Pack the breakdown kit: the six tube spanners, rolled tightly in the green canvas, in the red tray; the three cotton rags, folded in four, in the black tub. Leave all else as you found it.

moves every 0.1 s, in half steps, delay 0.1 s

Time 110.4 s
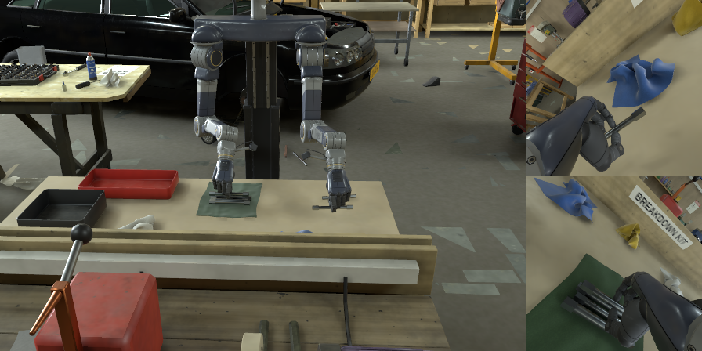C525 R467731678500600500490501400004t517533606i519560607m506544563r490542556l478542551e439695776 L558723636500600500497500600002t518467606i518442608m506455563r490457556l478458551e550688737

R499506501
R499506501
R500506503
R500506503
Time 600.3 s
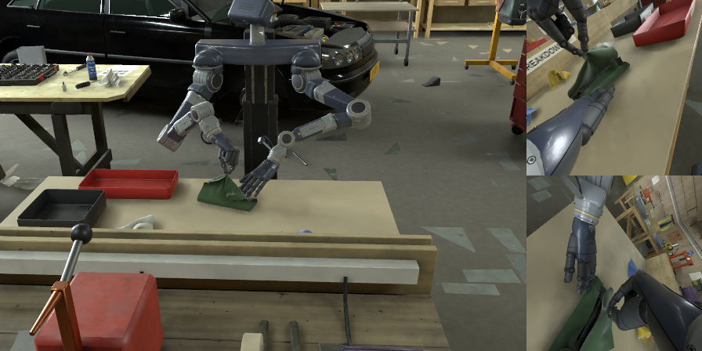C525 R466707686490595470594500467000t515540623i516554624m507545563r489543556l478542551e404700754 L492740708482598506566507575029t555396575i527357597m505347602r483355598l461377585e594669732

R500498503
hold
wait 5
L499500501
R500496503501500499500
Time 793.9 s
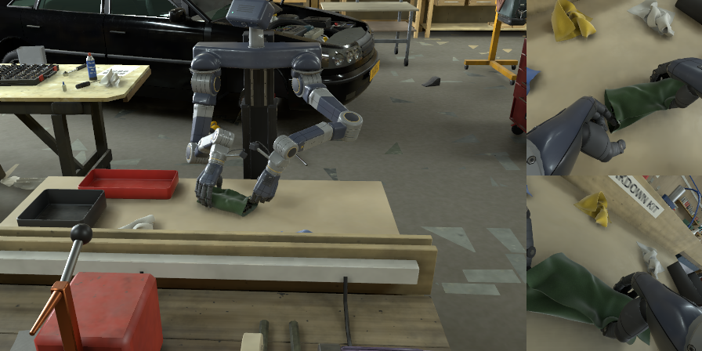C525 R452734676500600500454500411049t515514624i521578625m504578625r487572622l472574609e430720760 L491728674471575560534450579017t515476625i515431625m506457574r490460566l478461560e580673709

hold
L500500500t500493500i500505500
L500502497
L498502496t500494500i500505500
L497502497t500494500i500505500
L497502497t500495500i501505500
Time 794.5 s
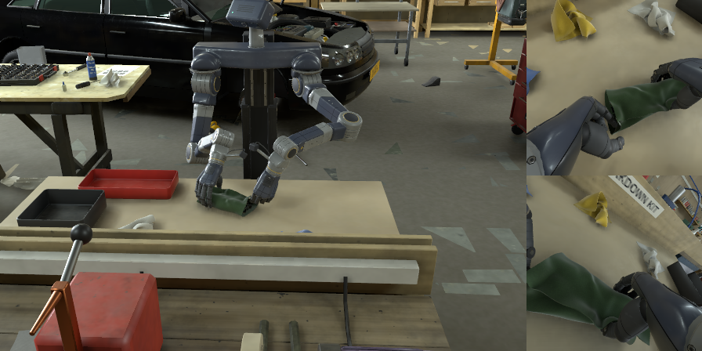C525 R452734676500600500454500411049t515514624i521578625m504578625r487572622l472574609e430720760 L491728673471575560534450579007t515469625i515436626m506457574r490460566l478461560e579673709

L498502496t500495500i501506500
L498502496t500494500i501506500
L497502497t500494500i500506500
L497502497t500494500i501506500
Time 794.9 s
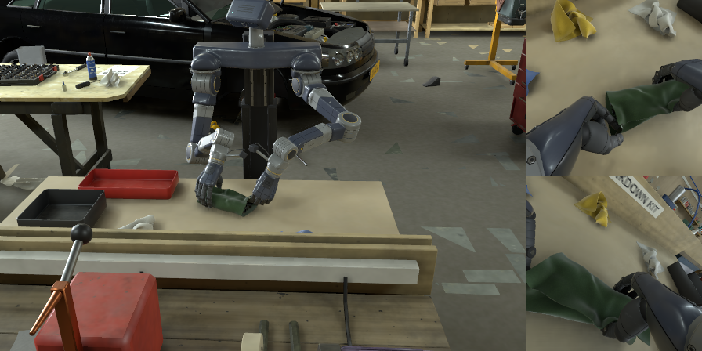C525 R452734676500600500454500411049t515514624i521578625m504578625r487572622l472574609e430720760 L490729672471575560534450579000t515462625i516443626m506457574r490460566l478461560e578674709

L497502497t500493499i501506499
Lt500494499i501507498
L499500499t500494499i501507498
Lt501489496i502512496m500500499r500500499l500500499
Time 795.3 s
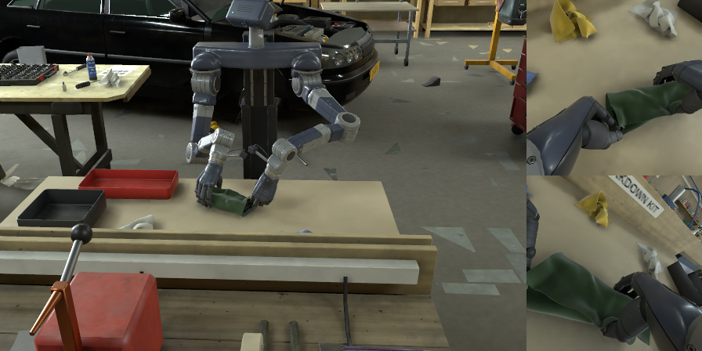C525 R452734676500600500454500411049t515514624i521578625m504578625r487572622l472574609e430720760 L490729671471575560534450579000t515458625i517448626m506457574r490460566l478461560e577674708

Lt502479491i504521491m500500497r500500497l500500497
Lt504470485i506530485l501500497
Lm500500497r500500497
Lm500500497r500500497l501499498
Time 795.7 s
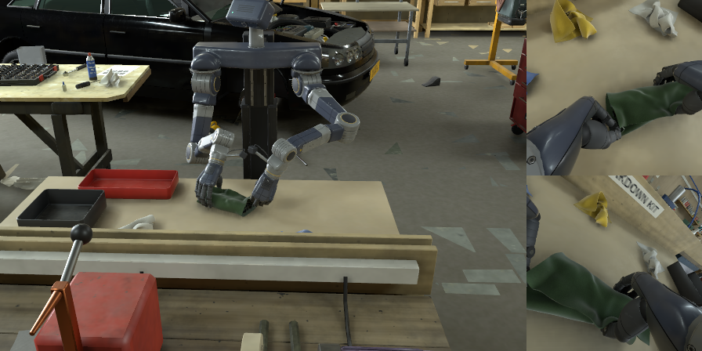C525 R452734676500600500454500411049t515514624i521578625m504578625r487572622l472574609e430720760 L490730671471575560534450579000t513457624i517449625m506457571r490460563l479461557e577674708

Lt506470486i506529484m500500497l501500498
Lm500500497r500500497l500500498
Lm500500497r500500497l500500498
Lm500500497l500500498
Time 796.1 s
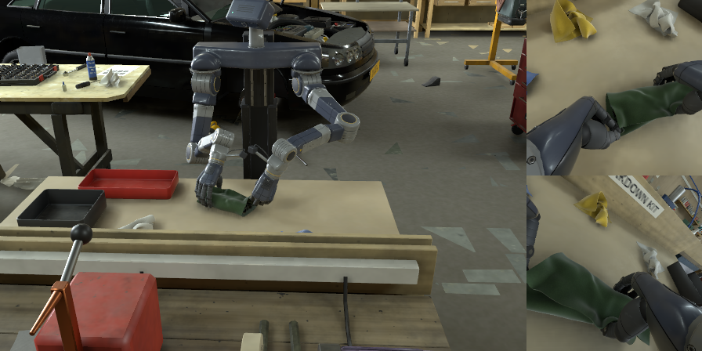C525 R452734676500600500454500411049t515514624i521578625m504578625r487572622l472574609e430720760 L490730671471575560534450579000t511457624i517451625m506456567r490460560l479460555e577674708

Lm500500497r500499497l500499498
L499496499l500499498
L498494496m500499498
L498494493r499499499l500499499
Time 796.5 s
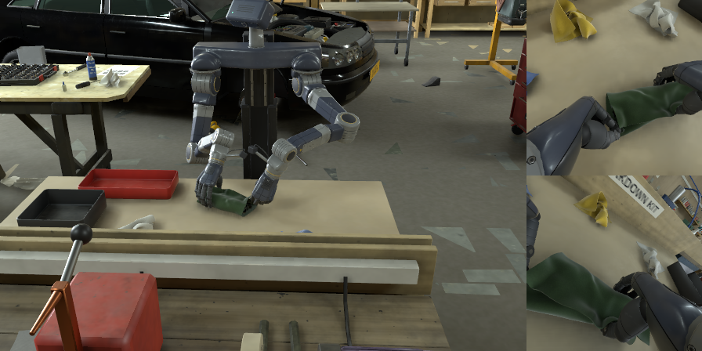C525 R452734676500600500454500411049t515514624i521578625m504578625r487572622l472574609e430720760 L490729670471575560534450579000t511457624i517451625m506456564r490459557l479459552e577674708

L497492492m500499499
L497490492r499498499
L498492493
L498494493
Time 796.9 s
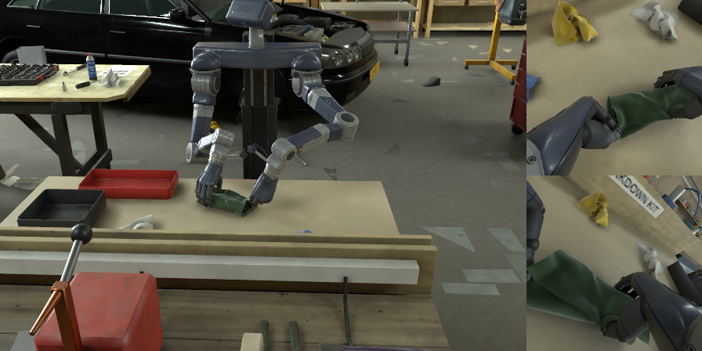C525 R452734676500600500454500411049t515514624i521578625m504578625r487572622l472574609e430720760 L489728668471575560534450579000t511457624i517451625m506455563r490458556l478458551e576673707

L498494493
L500494494
L500494497
hold
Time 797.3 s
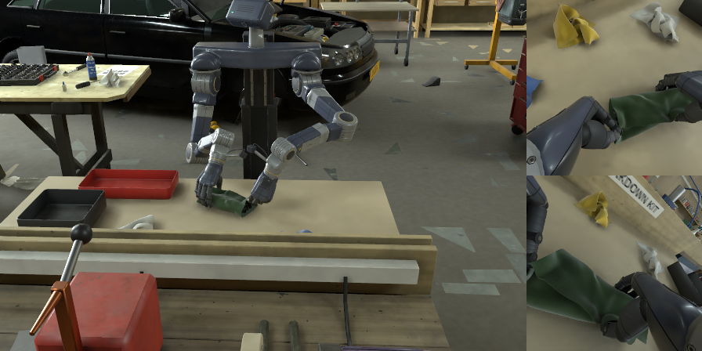C525 R452734676500600500454500411049t515514624i521578625m504578625r487572622l472574609e430720760 L489727667471575560534450579000t511457624i517451625m506455563r490457556l478458551e575672706

hold
hold
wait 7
L503496503493506502500t507473488i505525487
L509494502487512502500t505490495i501508495m500501504r500500503l500500501
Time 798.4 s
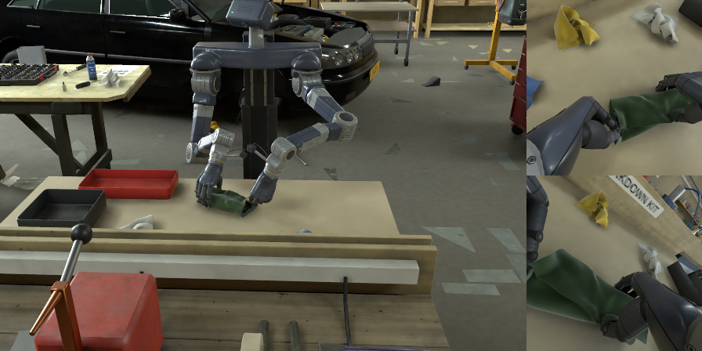C525 R452734676500600500454500411049t515514624i521578625m504578625r487572622l472574609e430720760 L489726667472576559536451580000t511457624i517451625m506455563r490457556l478458551e575672707

L513490504482518502500t504512500i498487500m500500507r500502507l501502506
L516488504478522504500t503521500i498480500m500501510r500502506l501502507
L516488504478524504500i498481501m500502505e523496510
L516490506478524504500m500501504r500500502l500501503e523496510
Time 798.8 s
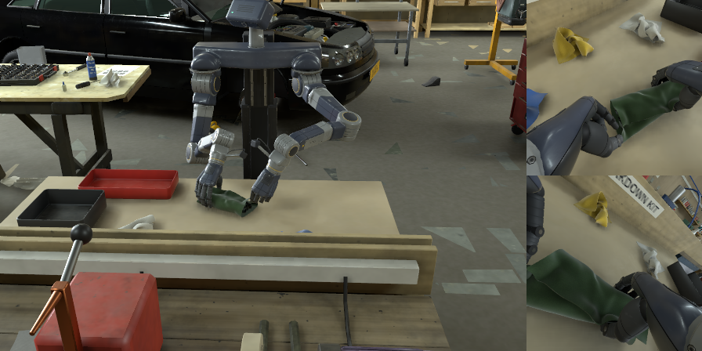C525 R452734677500600500454500411049t515514624i521578625m504578625r487572622l472574609e430720760 L492725667479584550549465579014t515474624i515433625m506457573r490459562l479460558e580672709

L514490508478522504500m500500502r500500502
L512490511479524505500r500500502
L509492511479524508500r500500502
L509494511479522511500
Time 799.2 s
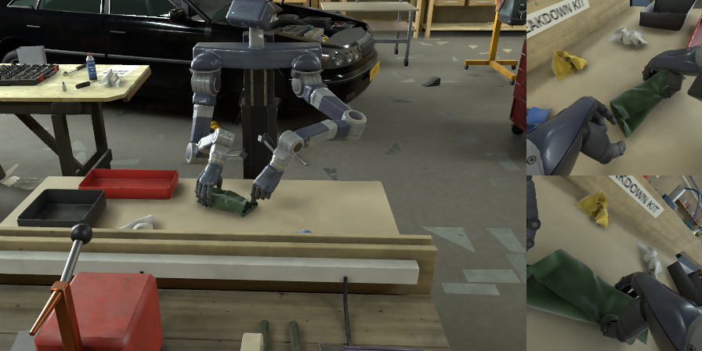C525 R452734676500600500454500411049t515514624i521578625m504578625r487572622l472574609e430720760 L495723668483591539564480574020t515478624i515429626m506457574r490459565l478461559e585674712

L506496511482522513500
L506496511484524515500
L503496511484524518500
L503496511484522518500
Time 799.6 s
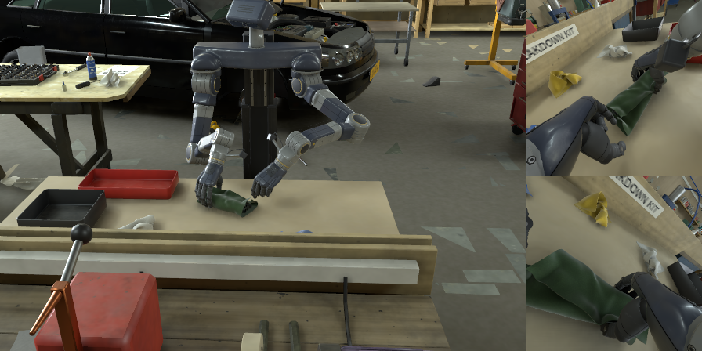C525 R452734676500600500454500411049t515514624i521578625m504578625r487572622l472574609e430720760 L496722669479593530578498563020t515478624i515429626m506457574r490459566l478461559e589680718

L505498513484522518500r500501501e509526525
L505498513482524516500
L503498514482524516500
L501498514484524518500
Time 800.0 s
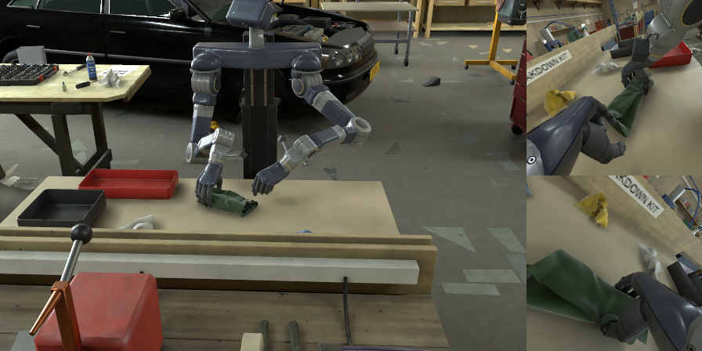C525 R452734676500600500454500411049t515514624i521578625m504578625r487572622l472574609e430720760 L497722671471593522587516547020t515478624i515429626m506457574r490460566l478461559e591686724

L502498513485524516500
L502498513484522515500
L503500514482522516500
L503498514482524516500
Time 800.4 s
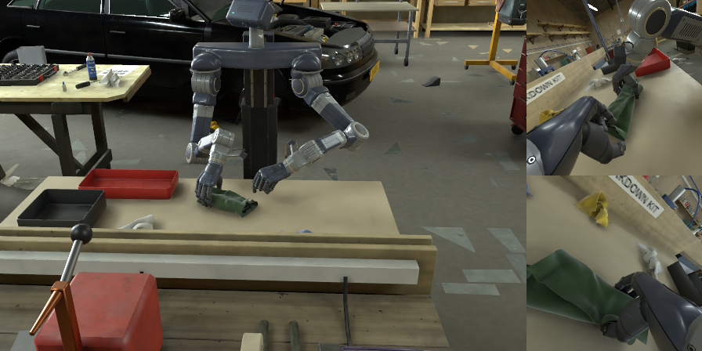C525 R452734676500600500454500411049t515514624i521578625m504578625r487572622l472574609e430720760 L497722674463592516590532529020t515478624i515429626m506457574r490460566l478461559e589693729

L503498514482524516500
L502498513484524518500
L502500513485522516500
L502500513486520512500e493506502
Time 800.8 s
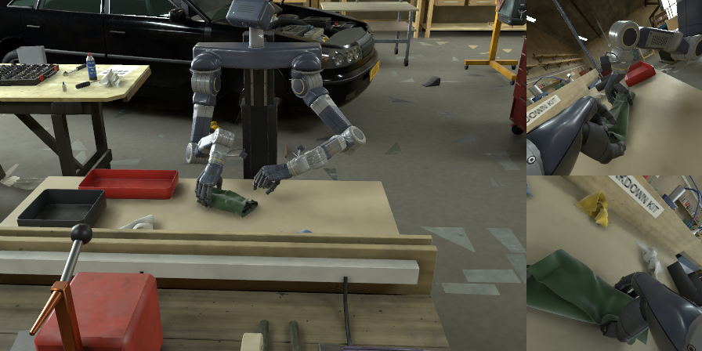C525 R452734676500600500454500411049t515514624i521578625m504578625r487572622l472574609e430720760 L498721676454588512589545508020t515478624i515429626m506457574r490460566l478461559e587697732

L502500510489514509500e496500499
L500498506493510507500
hold
hold
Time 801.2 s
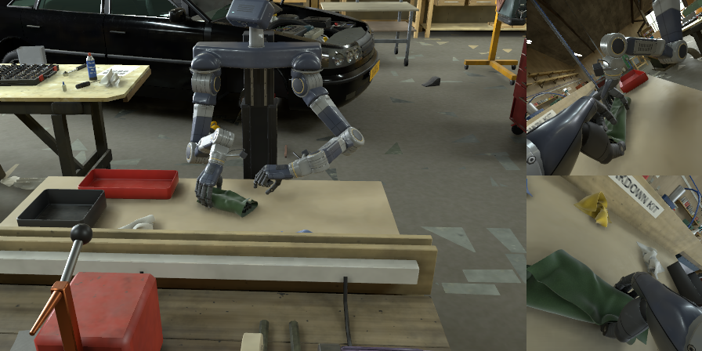C525 R452734676500600500454500411049t515514624i521578625m504578625r487572622l472574609e430720760 L498721677450586511586550498020t515478624i515429626m506457574r490460566l478461559e586698732

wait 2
Li504508500
Lt500501500i504512498
Li503512498
Li502511497
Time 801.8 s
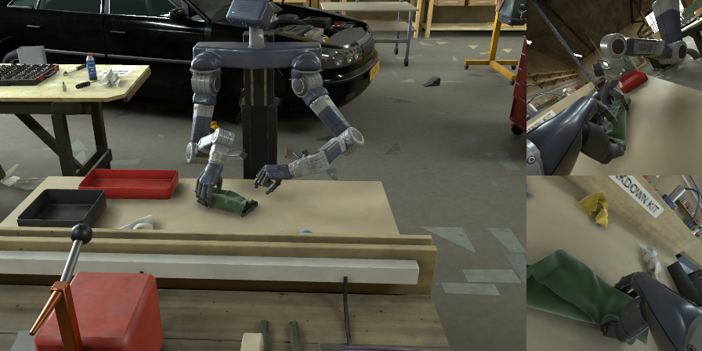C525 R452734676500600500454500411049t515514624i521578625m504578625r487572622l472574609e430720760 L498721677450586511586550499016t515479624i518438625m506457574r490460566l478461559e586698732

Li502511496
Li501511495
Li500511495
Li500510494
